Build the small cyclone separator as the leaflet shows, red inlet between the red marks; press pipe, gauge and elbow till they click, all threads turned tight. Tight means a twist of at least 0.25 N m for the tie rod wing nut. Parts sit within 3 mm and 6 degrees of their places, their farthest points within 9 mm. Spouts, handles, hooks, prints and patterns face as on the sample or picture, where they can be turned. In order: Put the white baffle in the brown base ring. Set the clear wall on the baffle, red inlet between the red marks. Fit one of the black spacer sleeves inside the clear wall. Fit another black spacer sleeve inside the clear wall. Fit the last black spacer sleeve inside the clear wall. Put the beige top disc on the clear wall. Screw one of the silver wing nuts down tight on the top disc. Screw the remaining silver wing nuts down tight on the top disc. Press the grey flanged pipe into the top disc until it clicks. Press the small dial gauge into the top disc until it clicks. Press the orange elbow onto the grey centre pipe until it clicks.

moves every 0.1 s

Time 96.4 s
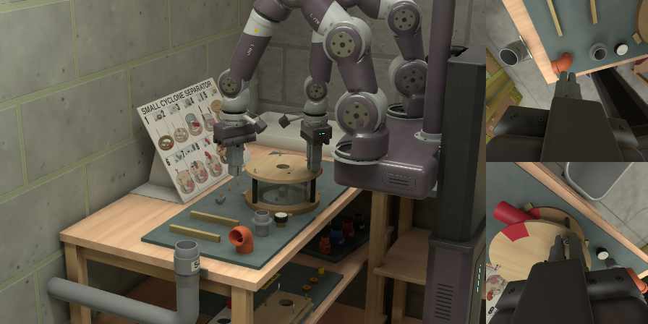C520 R549690755501600500529500404012e566564754 L493670695500600500585500553002e528554682

hold
hold
R501500500500500501537
hold
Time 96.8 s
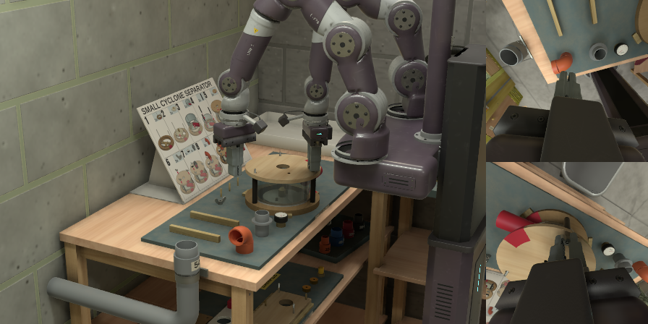C520 R549690755500600500515500401012e566564754 L493670695500600500585500553002e528554682

hold
hold
hold
hold
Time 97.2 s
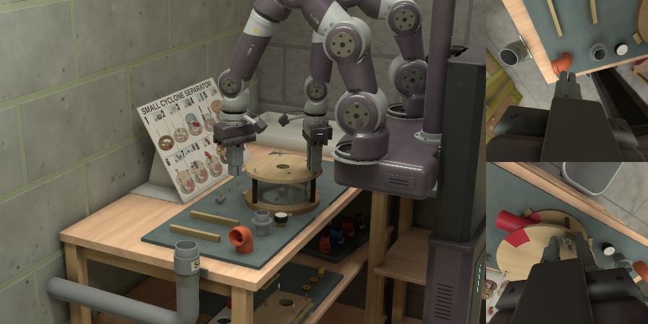C520 R549690756500600500515500401045e566564754 L493670695500600500585500553002e528554682

hold
hold
R501499500500498500500
R501499500500479500500
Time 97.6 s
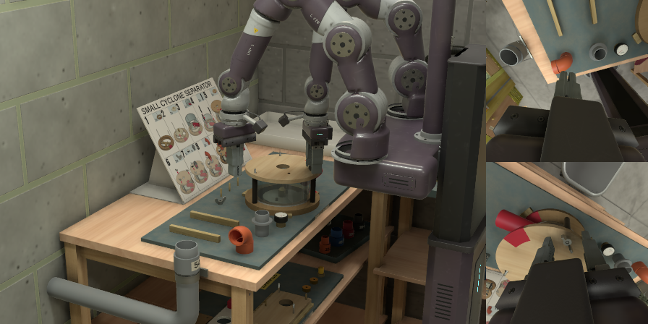C520 R549690756500600500520500402049e566564754 L493670695500600500585500553002e528554682

R501500500500456500500
R501500500500444500500
R501499499500441500500
R501499499500440500500
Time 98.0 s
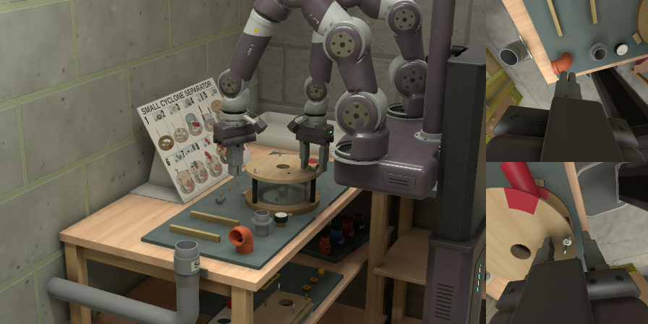C520 R549690755500600500579500439049e566564754 L493670695500600500585500553002e528554682

R501499500500439500500
R501499500500440500500
R501499500500440501500
R501500500500440501500
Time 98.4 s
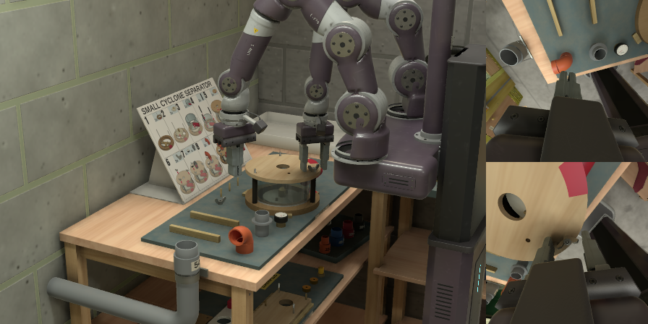C520 R549690755500600500594500535049e567564754 L493670695500600500585500553002e528554682

R501500500501440500500
R501499500501440500500
R501499500500440500500
R502500500500440500500
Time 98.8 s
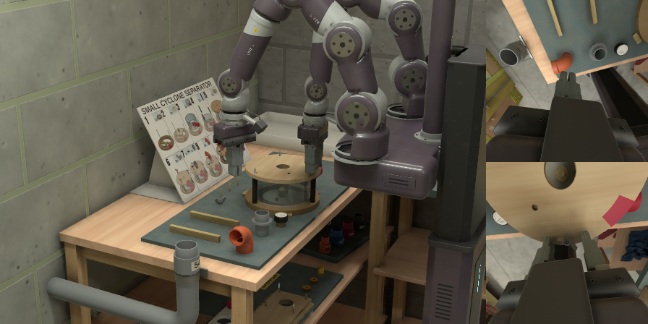C520 R549690755500600500531500595049e567564754 L493670695500600500585500553002e528554682

R501500500501440500500
R501499500501440500500
R501499500500441500500
R501499500500441500500
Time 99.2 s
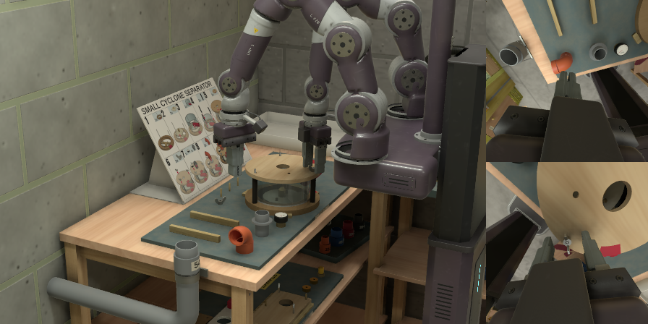C520 R549690755500600500454500589049e566564754 L493670695500600500585500553002e528554682

R502500500501440500500
R502500500501440500500
R501499500500440500500
R501499500500440500500
